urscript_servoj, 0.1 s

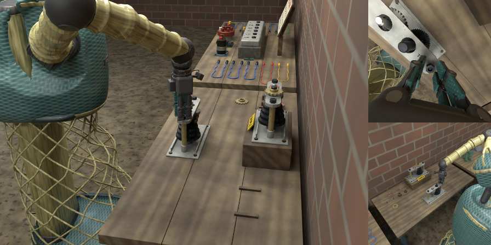R joints 137 54 34 133 -79 -62 -138, 535 -259 166, -1 0 -100, 36 -93 -1, 28. Torso joints 647. Base. Camera 663 -1577 784, -8 89 -44, 100 8 -3
servoj([2.3969, 0.9338, 0.6002, 2.3204, -1.3738, -1.0897, -2.4024])
rq_move(192)
set_torso([0.647])
set_base([0.000, 0.000, 0.0000])

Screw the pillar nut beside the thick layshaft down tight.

servoj([2.3956, 0.9322, 0.6008, 2.3191, -1.3733, -1.0885, -2.4033])
rq_move(255)
set_base([0.000, 0.000, -0.0002])
